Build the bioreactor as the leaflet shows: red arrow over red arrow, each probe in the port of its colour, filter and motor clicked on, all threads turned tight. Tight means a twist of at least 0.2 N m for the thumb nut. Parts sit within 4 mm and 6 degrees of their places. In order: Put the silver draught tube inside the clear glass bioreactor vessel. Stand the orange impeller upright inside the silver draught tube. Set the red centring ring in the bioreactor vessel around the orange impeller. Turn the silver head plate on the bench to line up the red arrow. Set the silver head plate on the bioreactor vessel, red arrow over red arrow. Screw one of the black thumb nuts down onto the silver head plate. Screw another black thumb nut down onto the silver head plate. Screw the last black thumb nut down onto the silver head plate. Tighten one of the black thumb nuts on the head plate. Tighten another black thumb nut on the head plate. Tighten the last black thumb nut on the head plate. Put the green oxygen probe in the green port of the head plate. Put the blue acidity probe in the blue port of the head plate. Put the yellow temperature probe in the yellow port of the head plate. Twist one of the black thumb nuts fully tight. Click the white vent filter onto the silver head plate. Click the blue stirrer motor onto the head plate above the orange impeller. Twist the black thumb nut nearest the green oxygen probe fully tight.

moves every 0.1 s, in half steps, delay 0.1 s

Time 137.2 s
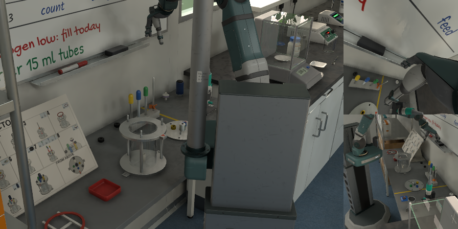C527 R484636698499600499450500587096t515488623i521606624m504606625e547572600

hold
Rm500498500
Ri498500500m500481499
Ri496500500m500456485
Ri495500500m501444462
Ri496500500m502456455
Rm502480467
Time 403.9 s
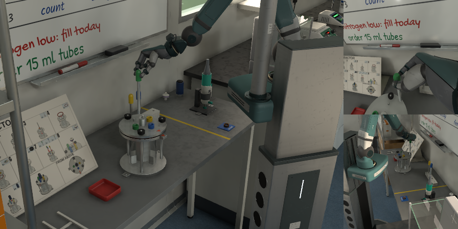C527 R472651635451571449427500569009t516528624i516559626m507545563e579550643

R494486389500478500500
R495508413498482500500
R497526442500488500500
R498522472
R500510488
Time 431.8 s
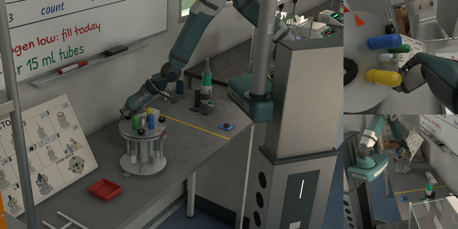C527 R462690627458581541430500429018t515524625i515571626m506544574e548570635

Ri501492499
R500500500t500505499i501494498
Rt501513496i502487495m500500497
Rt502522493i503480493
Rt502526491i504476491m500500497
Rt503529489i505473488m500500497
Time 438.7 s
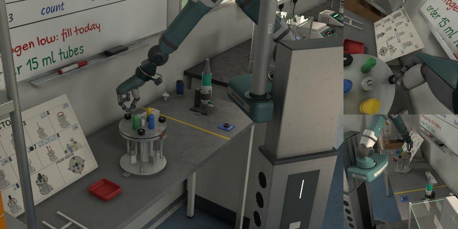C527 R462685628499600505401500485000t521538621i518549620m506545563e551568638

Rt494486503i497522505m500499512
hold
hold
Rt498494501i499507501m500500502
Rm500500501
hold
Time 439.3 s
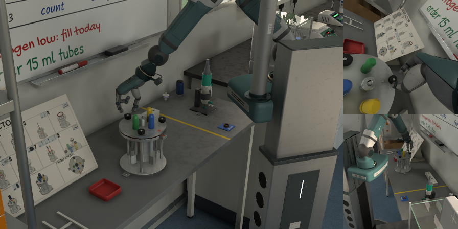C527 R462685628499600505401500485017t515525624i515570625m506544574e551568638

hold
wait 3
R504496520502502500500t500495500i500505500
R511494545504502501500
R519500574507506503500i500505500
R524508591507508503500
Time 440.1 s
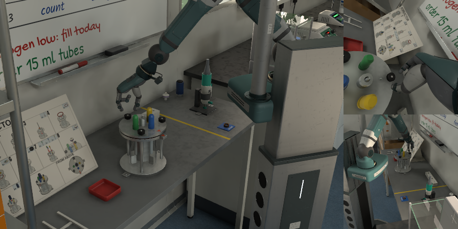C527 R463684632499600506401500486023t515520625i515573626m506544575e552567640

R527518603509508502500
R525522607511508502500
R526524609511510502500
R528524611509510502500
R528526611511510502500
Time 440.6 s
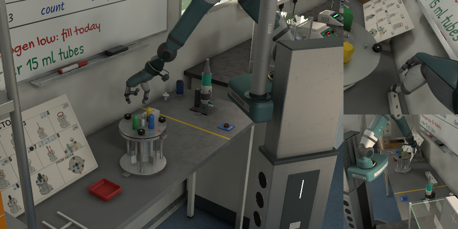C527 R469688657497599514400498493026t515518625i515576626m506544575e553566649

R528526611511510502500
R526528609511510502500
R528528609510510500500
R528530609510510500500
R528528609510510500500
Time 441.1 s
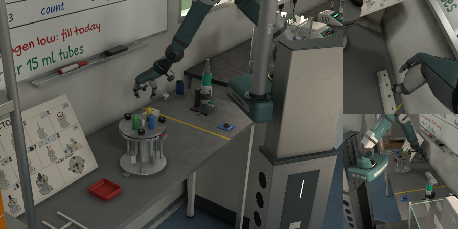C527 R476695684498597523400497502026t515518625i515576626m506544575e551570661

R528530609510510500500
R526528609510510500500
R528530609510510500500
R527530607512510498500
R527532607512508498500
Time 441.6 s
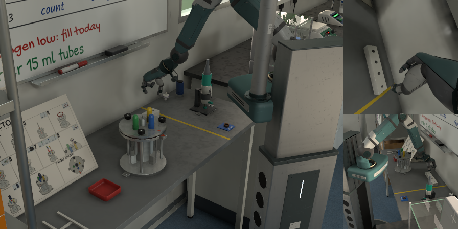C527 R482702709501595530401497511026t515518625i515576626m506544575e550576674

R527532607512508498500
R527532607510508498500
R527532605510508498500
R527534605509508496500
R527536603511506496500
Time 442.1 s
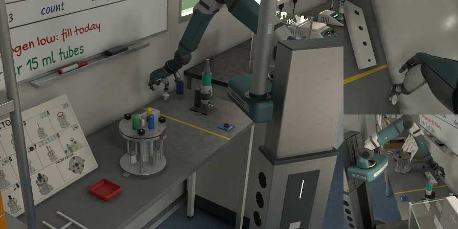C527 R489711738506592539402498519026t515518625i515576626m506544575e551586688

R527538603511506496500
R525540595509506496500
R521538575507504496500
R514532552506502499500
R507520527
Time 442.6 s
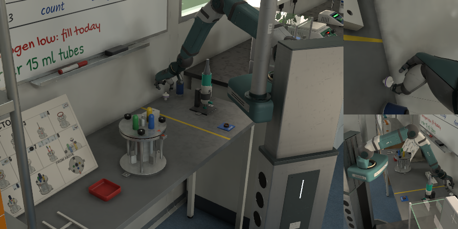C527 R496721762511588546403500523026t515518625i515576626m506544575e553599700

hold
hold
hold
R500512500500500500500
R500526500
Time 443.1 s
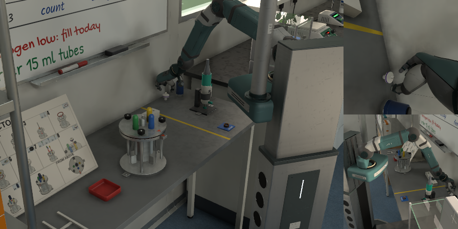C527 R497723766512587547403500524026t515518625i515576626m506544575e553602702

R500534500
R500532500
R500520500
hold
hold
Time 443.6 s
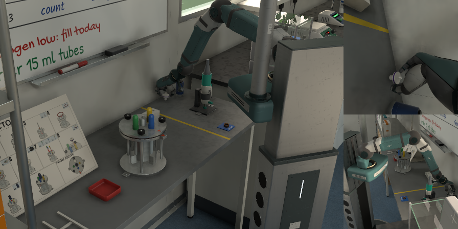C527 R497730766512588547403500524026t515518625i515576626m506544575e552608703

hold
Rt500507500i500494500
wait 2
Rt500505500i500494500
Rt501505499i501494499m500500499
Rt501517495i502482495m500500497
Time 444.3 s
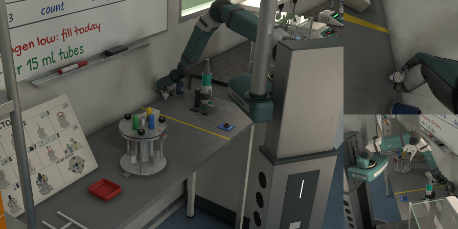C527 R496730766512588547403500524018t515524625i515571626m506544575e552608703

Rt503528490i504472490
Rt503532488i504469488m500500497
Rt503532488i505469488m500500497
Ri502468487m500500497
Rt509529489m500500497
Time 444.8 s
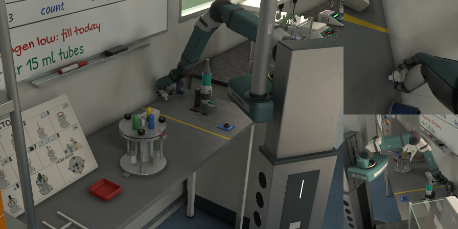C527 R496730766512587547403500524011t510529623i528566626m507544571e552608703

Rt513530489m500500497
hold
R498490492i505470488m500500497
R496472480500496500500
R491458455500492500500t502533487i504470488m500500497
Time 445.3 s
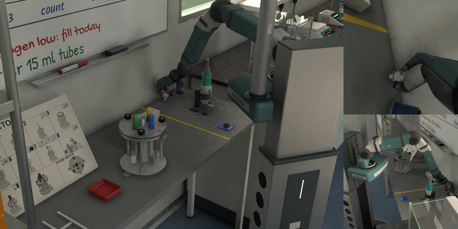C527 R496730765512588547403500524015t518526624i516567625m507544567e552607703

R487452425500488500500i496469486
R483452403500486500500
R481454396500484500500t510531488m500501498
R481458394500482500500
R480460392500482500500
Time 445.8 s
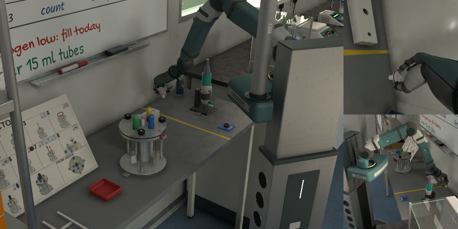C527 R493719749507587548401500515014t513527624i521568626m507544564e550593693

R480460390498482500500
R478460390498480498500
R478460390500480498500
R480462388500478500500
R480464388500478500500
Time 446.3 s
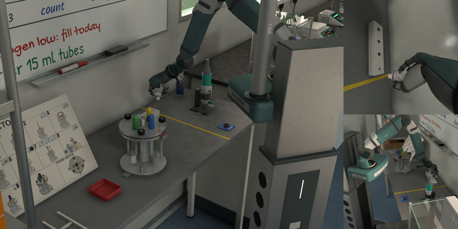C527 R487708719499587549400500497015t518526624i520568626m507545562e549580679

R478462388498478500500
R478462388498478500500
R480464388498478500500
R480466388500476500500
R480466388500476500500
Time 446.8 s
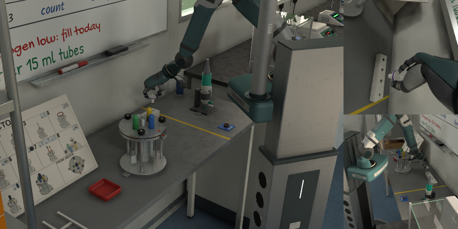C527 R482698691489587547403500477015t519526624i520568626m507545562e551571664

R479464386500476498500
R479466386498476498500
R479466386498476500500
R480468388498476500500
R479468386500476500500
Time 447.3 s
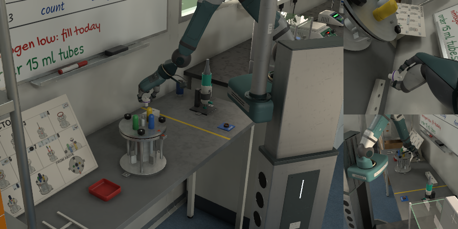C527 R476689663479587544410500457015t519526624i520568626m507545562e555565650

R479468386500476500500
R481472385498476500500
R481474385498478500500
R484482397498480500500
R488494417500484500500t505532487i500469487
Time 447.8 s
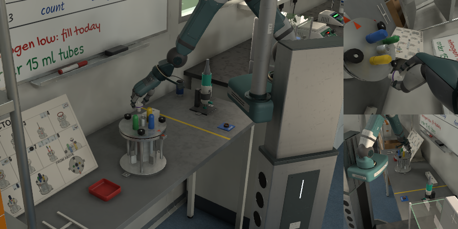C527 R471682635471587539420500439015t519526624i520568626m507545562e558562639

R491502447500490500500
R497502474
hold
R502500498
R502500498500500500500
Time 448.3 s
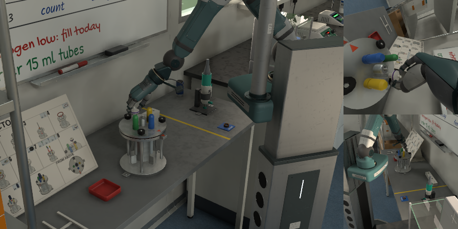C527 R469681623468588536426500433015t521526624i519568626m507545562e557563635

hold
R500500500
hold
R500502500
hold
R500500500
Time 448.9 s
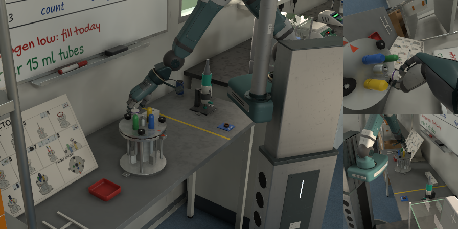C527 R468681623468588536426500433015t521526624i519568626m507545562e557563635

hold
Rt501532488
R500500500502498502500
R498500502505496503500
R498500502507494503500
R498500502507494503500
R498500502507494505500
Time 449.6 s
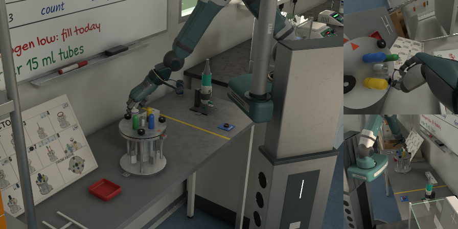C527 R468681624466586537427501431015t520526624i519568626m507545562e557563635

R498502502507494505500
R498510502
R498518500502498502500
R500522500
R500520500
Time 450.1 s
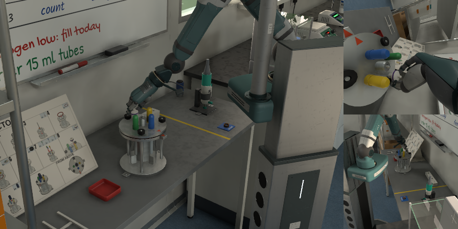C527 R467683624462584539430502428015t520526624i519568626m507545562e555564634

R500512500
hold
hold
R500506500
R500514500
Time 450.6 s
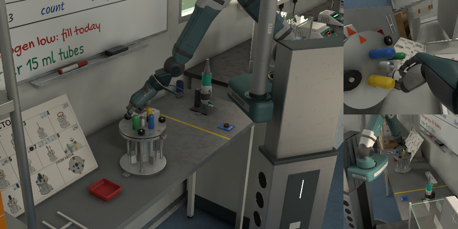C527 R467686624462583540431502428015t520526624i519568626m507545562e553566634

R500518500
R500524500
hold
Rt502532488
hold
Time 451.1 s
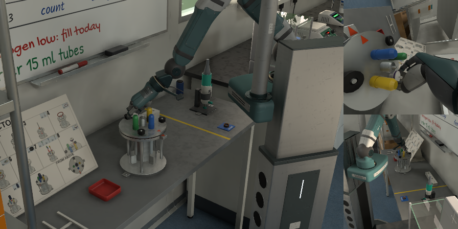C527 R468687624461583539431501428015t517526624i519567625m507545562e552567634

hold
R498512502
R498506502
R498500502
R498496502
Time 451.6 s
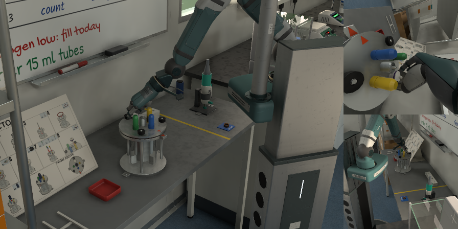C527 R468687624461583539430501428015t516526624i519567625m507545562e553567634

R498496502
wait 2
Rt500517495i500484495
Rt499500500i499500500
Rt500498500i500502500
Rt500496500i501504500
Rt499494499i500506500m500499503
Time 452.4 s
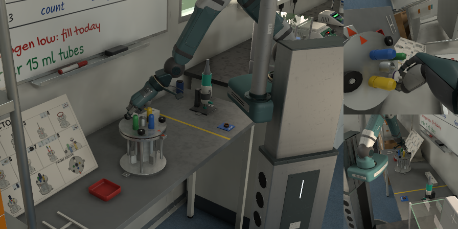C527 R467686624461583539431502428018t517524625i519569626m507545562e553566634

Ri498506500m500498507
Rt499497500i497502500m500498508
Rt499500500i497500500m500499507
Ri498499500m500501505
Rm500501504
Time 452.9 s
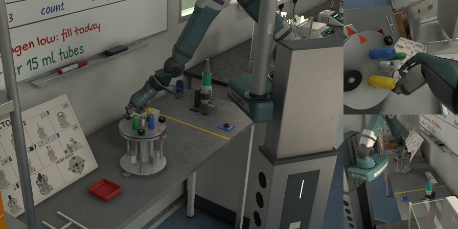C527 R467686624462583539431502428025t516518624i517574626m507543570e553566634

Rt499501500i499500500
hold
hold
R504480509500502500500t500493500i500507500
R507464523500506498500
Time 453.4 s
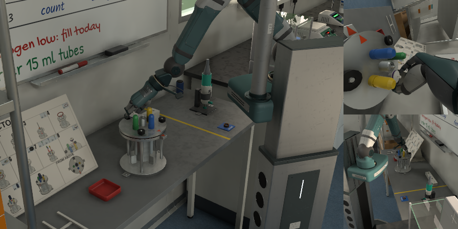C527 R467686624462584540431502428024t515520624i515574626m507544574e553566634

R515470556495516497500
R526490589493524497500
R530506610493530495500i500501500
R531510616491532496500
R532512618491534496500
